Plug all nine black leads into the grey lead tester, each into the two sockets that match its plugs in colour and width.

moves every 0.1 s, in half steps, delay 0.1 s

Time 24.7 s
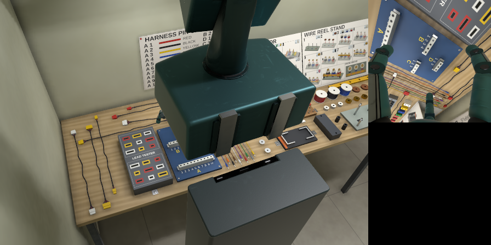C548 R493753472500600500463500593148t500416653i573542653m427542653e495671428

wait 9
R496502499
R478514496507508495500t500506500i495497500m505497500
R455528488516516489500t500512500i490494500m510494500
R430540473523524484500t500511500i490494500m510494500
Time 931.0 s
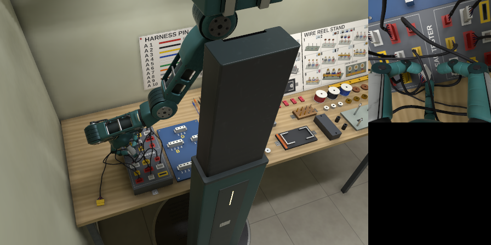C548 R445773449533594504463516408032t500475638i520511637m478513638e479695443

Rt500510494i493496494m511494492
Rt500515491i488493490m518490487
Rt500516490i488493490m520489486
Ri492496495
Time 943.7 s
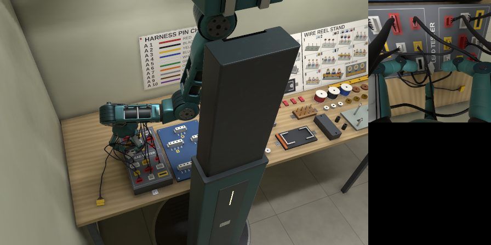C548 R445765449514598487475491404049t500467638i528516638m471516638e498702448

R495502483500500480500t500500499i499500499m501499499
R493504484500502478500t500506497i493496496m507496496
R492506486502504478500t500498501i504503502m496502502
R494506489504508480500t500498501i505503502
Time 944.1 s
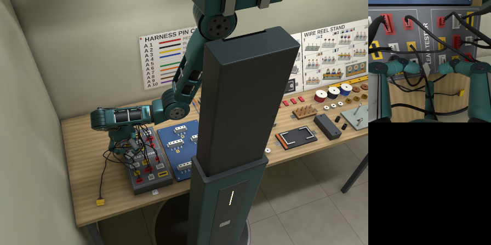C548 R445767446527595486474493404037t500472636i522513635m478513635e489699446

R498504491503510484500i507504503m495503502
hold
R498496500503502494500m498501500
Rt500499500i497498498m502499499
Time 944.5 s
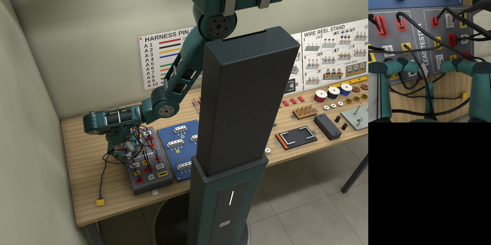C548 R444769444535592484469495405044t500470636i527516637m474515636e481696445

Rt500503499i492495496m507496497
Rt500507497i488493494m511494495
Rt500505498i493496498m507496498
Ri498499500m503498500
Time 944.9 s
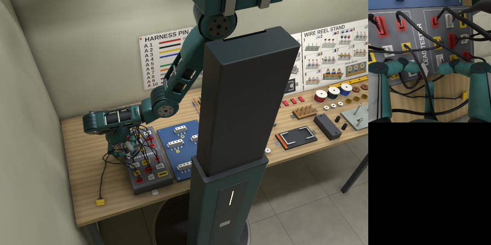C548 R444769444535592484468495405033t500473635i520512633m480512634e481696445

Rt500500501i501500502m500500502
Ri501501502
Rm500500502
Rt500501500i500500501
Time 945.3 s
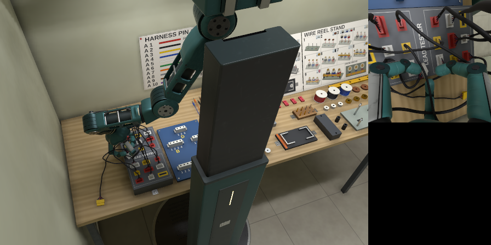C548 R444769444535592484468495405028t500475635i518510634m482510634e481696445

Rt500501501i500500501
hold
hold
hold
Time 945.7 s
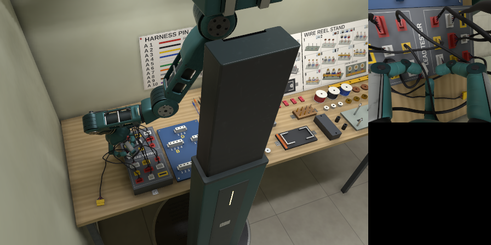C548 R444769444535592484468495405027t500476636i518510635m482510636e481696445

hold
hold
hold
hold
Ri500500501
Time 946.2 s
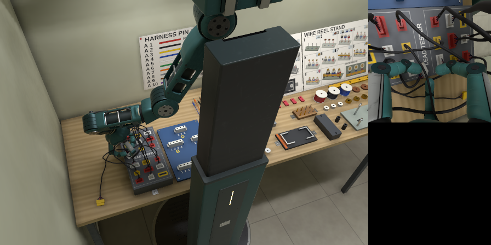C548 R444769444535592484468495405027t500476636i518510635m482510636e481696445

hold
hold
hold
hold
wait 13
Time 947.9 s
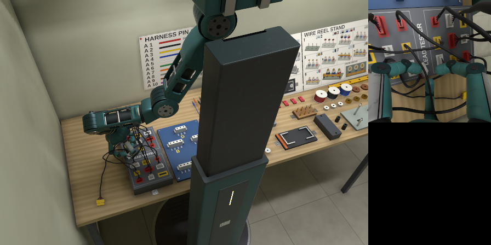C548 R444768444535592484468495405027t500476636i518510636m482510636e481696445

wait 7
R498496498503500496500m500500501
R498494498501500494500t500498500i503502500m497502501
R500494500t500494501i508504501m492505501
Rt500492501i510506501m490506501
Rm491505501
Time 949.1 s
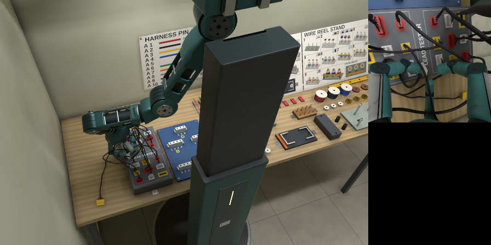C548 R444768444536592483468495405033t500473636i521512637m480512636e480695445

Rm494504500
Rm496502500
Ri501501500
hold
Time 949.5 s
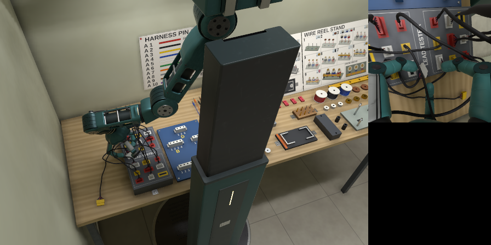C548 R444768444536592483468495405050t500467637i528516637m471517637e480695445

hold
R498502500501504492500
R498508500500510488500m501499500
R496512499501512486500
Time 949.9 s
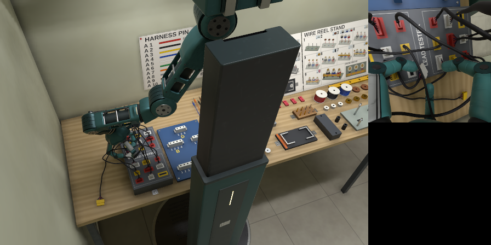C548 R444769444538591481466495406050t500467637i529517637m470517637e479695445

R498514500501510486500
R500514500502508488500
R502512500501506492500
Ri499499500
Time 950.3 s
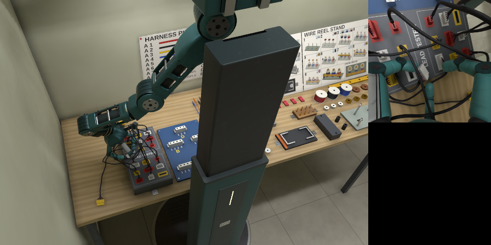C548 R444772444544587478459498409050t500467637i530517636m471517637e469689446

hold
R502506498502500498500i498499501
hold
hold
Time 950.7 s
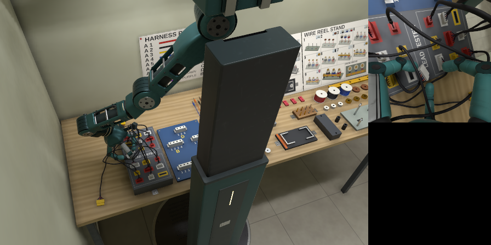C548 R444772444545586477457498409050t500467637i530517636m471517637e466687446

R504506501499504506500t500502499i498499501m503498500
R506508499498508510500t500508499m508495499
R508508499499508506500t500511499i498499500m511494499
R506506501502504502500m511494500
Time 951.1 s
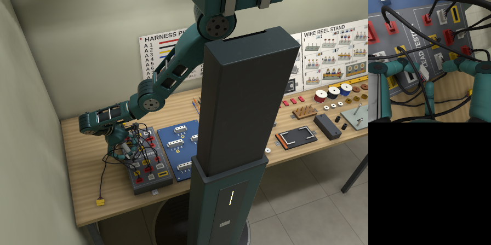C548 R444772443541588474454495411043t500472636i529517636m476514636e470690447

R504506501504500503500t500507500
R504508499507498505500t500505497i491495498m506496496
R504508499509498506500t500511493i485491494m513493490
R504508499507498505500t500515489i481489490m518490485
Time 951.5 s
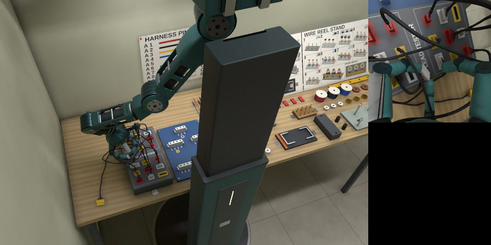C548 R444772444539589476454496411037t500475638i526515634m479512638e473691447

R502508498505500505500t500515490i485491493
Ri490494496
Ri492496498m519489486
Rt500516490
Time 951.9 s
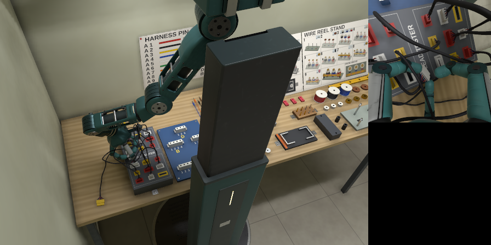C548 R445772443537590478454497411029t500475638i516509629m478513637e475693446

hold
hold
Rt500517490i492496498m520488486
hold
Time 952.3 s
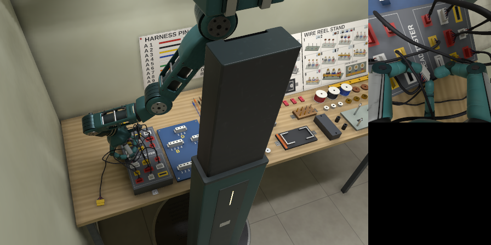C548 R445772443537590478454497411029t500475638i516509630m478512637e475693446

hold
hold
R497506504498500498500t500517489
R495506503497500495500t500512492i498499500m515491490
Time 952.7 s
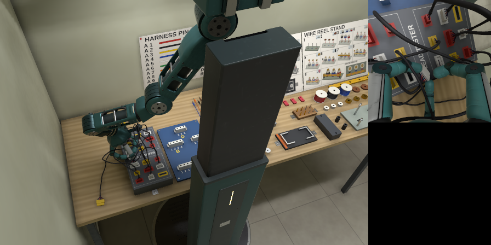C548 R445772443537590478455497411027t500476639i514508630m478512638e475693446

R495506503t500500497i507504505m503498497
Rt500492499i513508506m494503499
Rt500491500i513507506m493504499
Rt500492500i511506506m492505501
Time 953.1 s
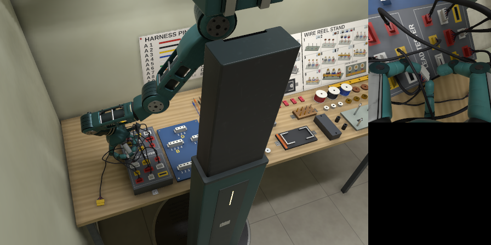C548 R444772444539589476454496411038t500471637i523513633m477514636e473692446

R504506499498502498500t500498500i508505505m496502501
R504504499496502497500i505503504
R502504500498500498500
Ri500500502
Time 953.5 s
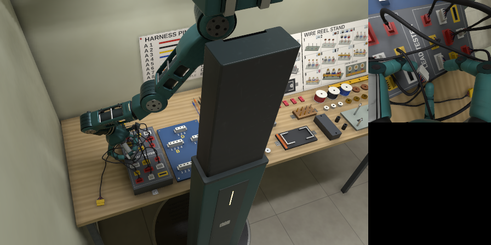C548 R444772443540588474453495412053t500467637i532519638m471517637e472691447

hold
Ri498499501
R506504501497494506500i497498501
R506506501494488511500i496498501
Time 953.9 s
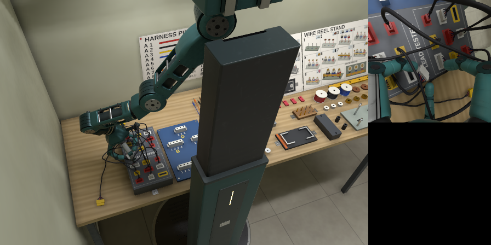C548 R444772444540588474454494411053t500467637i532519638m471517637e471690447

R508506501494484513500i496498500
R506502501494484513500i497498499m501500500
hold
Ri500500499
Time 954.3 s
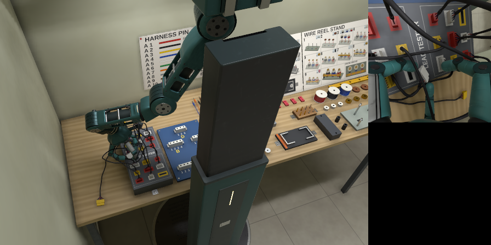C548 R445773444535590473464486408049t500467637i528516638m471517637e479695447

hold
hold
R502500502493496507500t500505499i496498499m505497499
R503500505490494512500t500511499i491495499m510494499
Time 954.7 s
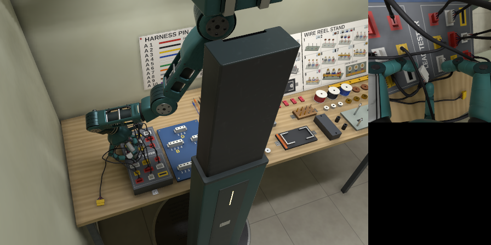C548 R445773444535590473465486407049t500467637i528516638m472516637e480695447

R504500503492496509500t500510499i491495499
Rt500509500i490494500m511494500
R500502500502500502500t500500499i492495499m501499499
R500502500504500503500t500506496i494497496m508495495
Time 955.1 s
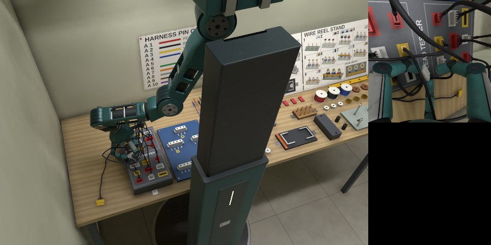C548 R445773444530590470468480407030t500475639i517510637m479512639e485698448

R502502498504500503500t500513492i490494491m515491489
R502502498503500505500t500517490i488493489m520489486
Ri491495493
Ri495497498
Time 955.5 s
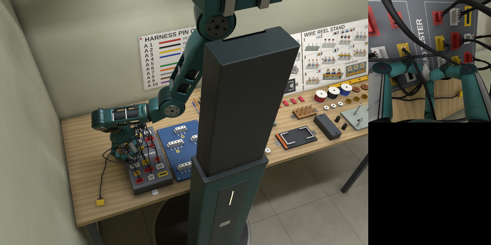C548 R445773444528592472469481407020t500476637i505503627m479512637e487698448

Rt500516490i499499501m521488485
Rt500517491
Rt500517490i499499500m522487485
hold
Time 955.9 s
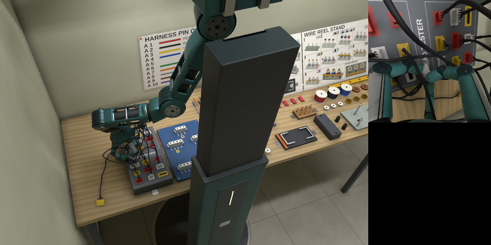C548 R445773444528592472469481407017t500477637i503502627m478512638e487698448

hold
Rt500517490
Rt500511493i506503504m517490489
Rt500499499i517510509m504498496
Rt500491499i525514509m494503498
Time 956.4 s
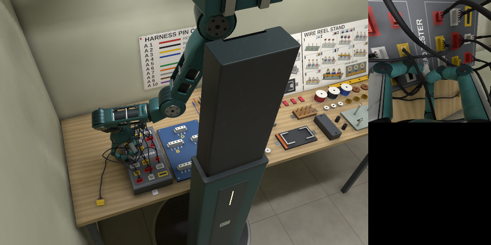C548 R445773444528592472469481407017t500478638i503502628m478513638e487698448

Rt500490499i521512506m492504499
Rt500491500m492505501
Rt500497500m494503501
hold
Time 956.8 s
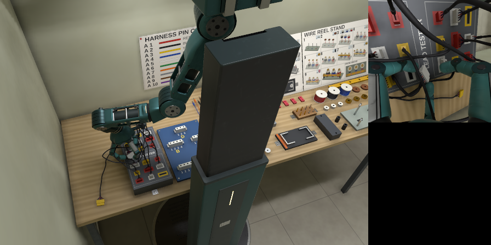C548 R445773444528592472469481407047t500467637i527515637m472516637e487698448

hold
Rt500501500
hold
R500498500498500498500
R500498500497500495500m501500500
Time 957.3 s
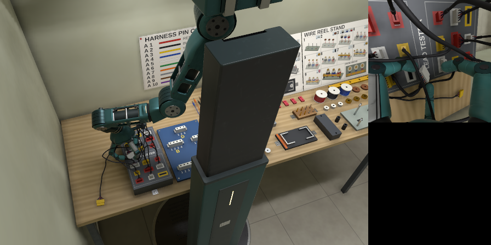C548 R446773444528592472469481407051t500467637i528516637m469518637e487698448

R498500502495500495500m502499500
hold
R500500500498498498500
hold
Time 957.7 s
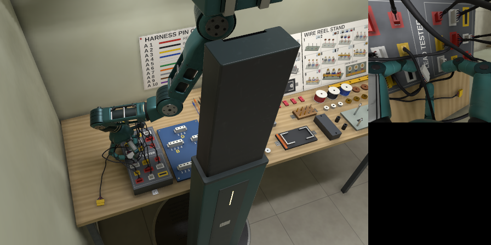C548 R445773444530590470468480407049t500467637i528516637m471517637e485698449

hold
R500500500500502500500
R500500500501504496500
R498500500503506494500
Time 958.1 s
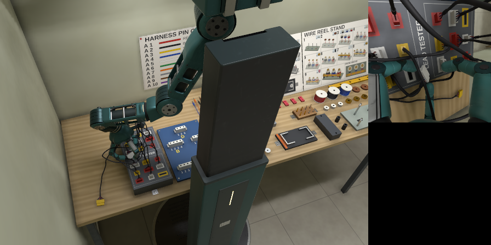C548 R445773444531590469467480408049t500467637i528516637m471517637e485697448

R498500500503506492500
R498500500503506492500
hold
R500498500
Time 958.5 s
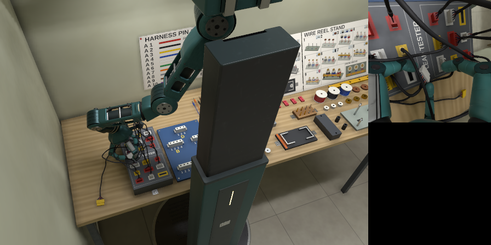C548 R445773444534589470462484409049t500467637i528516637m471517637e481696448

hold
hold
R504502499496500501500t500502500i497499500m503498500
R504504499491498504500t500508500i493496500m508496500
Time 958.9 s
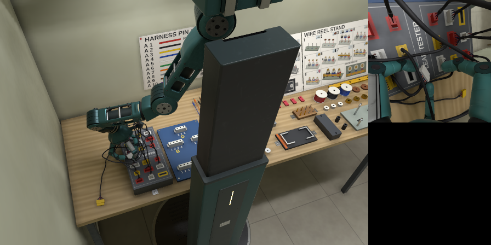C548 R445773444534589470462484409049t500467637i528516637m471517637e480696448

R502504498491498504500t500511500i490494500m510494500
Rt500509499i489494499m510494499
R502500500502500502500t500504499i489494499m509495499
R502500498506500503500t500503497i497498498m505497497
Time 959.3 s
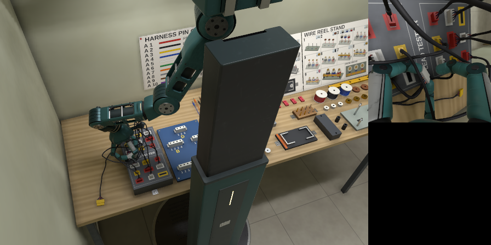C548 R446774444532588466463479409030t500475638i517510637m478513638e482696449

R502502498507500505500t500510494i493496494m513493491
R502500498505500505500t500516491i489493490m519489486
R500500500504500503500t500517490i488493491m520488485
R500500500i493496495m521488485
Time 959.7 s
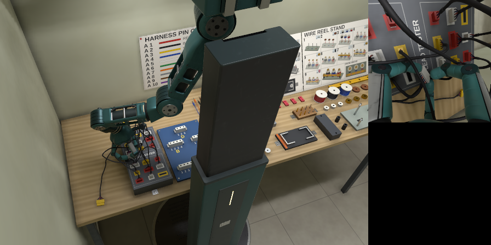C548 R446774444529591470464481409022t500475638i507504629m479512638e485698448

R500500500t500518489i497498499
Ri499499501m522487485
hold
Rt500519488i499499500m523487484
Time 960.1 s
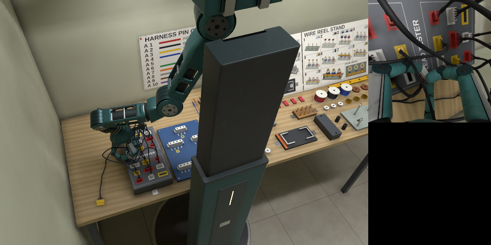C548 R446774444529591470464482409018t500475639i502501627m479512638e485698448

hold
hold
R500498500502502502500
R500496502506504503500
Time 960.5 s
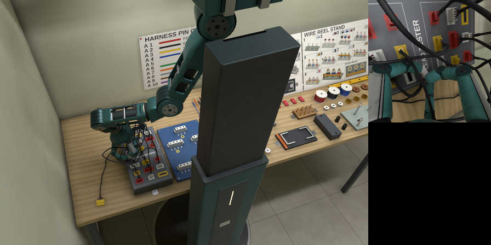C548 R446774444529591470464482409017t500476639i501501627m479512639e485698448

R501494504509508504500t500520487i499499500m524486483
R499492504511510506500
R499494506513512508500
R499496508517514509500
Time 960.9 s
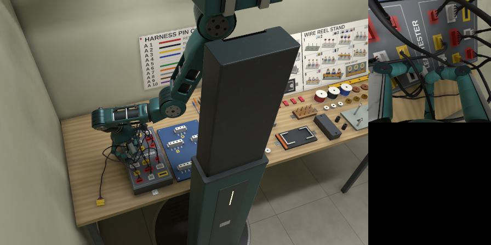C548 R445772445523594475459487410016t500477639i500500627m478513639e487699448

R498498510517514509500
R498498512517514509500
R497502514517514509500
R496504511514514511500
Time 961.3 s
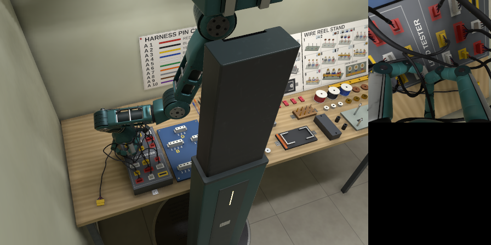C548 R445772447515598486450495414016t500477639i500500627m478513640e491700447

R496502511513514508500
R498504510513512506500
R499506508511510506500
R499506506509508506500
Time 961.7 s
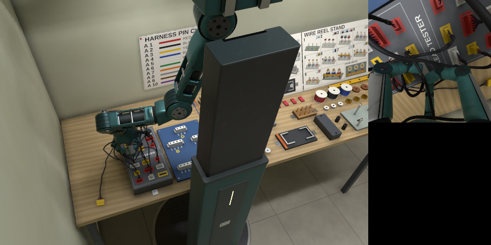C548 R444773450508600495442500419016t500477639i500500627m478513640e492700447

R499504506507506505500
hold
R502502502502502500500
hold
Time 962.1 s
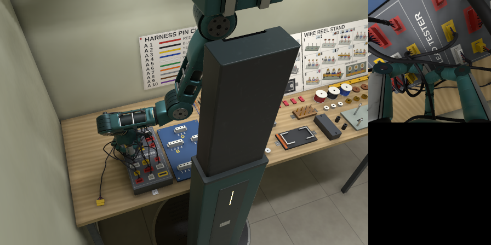C548 R443774451505600499439502421016t500477639i500500627m478513640e493700447

hold
hold
R502500500497496504500
R504502501497494508500
R504504503
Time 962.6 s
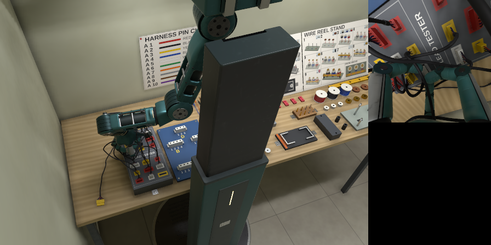C548 R443774451504600498439501420016t500477639i500500627m478513640e494700447

R502504502
R502504500
R502504500502498500500
R502506498
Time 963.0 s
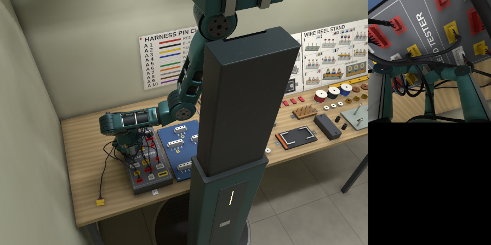C548 R444775451502600498440500420016t500477639i500500627m478513640e495701447

hold
R502506498500500500500
hold
R502506498
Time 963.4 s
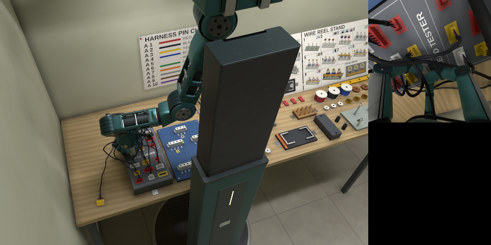C548 R444775451502600500441501419016t500477639i500500627m478513640e495701447

hold
hold
R503506496502496500500t500522485i497498498m528484478
R503508496506496503500t500525482i494497495m531482474
R503508496
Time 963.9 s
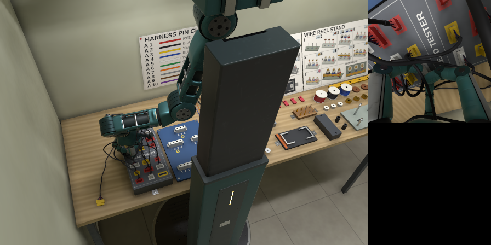C548 R444775451502600501442502419017t500477639i499500626m478513640e495701446

R503510496i496498498m532482473
R503512496t500526482
R503514496
R503516496
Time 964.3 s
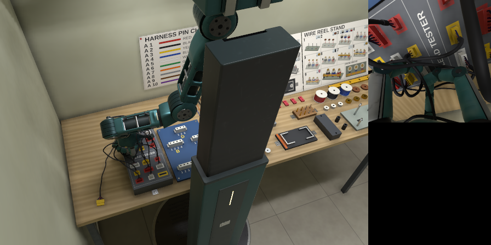C548 R444776451500600504442503418019t500477639i495497624m478513639e496701446

R502518498496498499500t500525482i499500500m531482475
R502520498t500524483i500500501m531482476
R503522496
Rt500523484i501501501m530483477
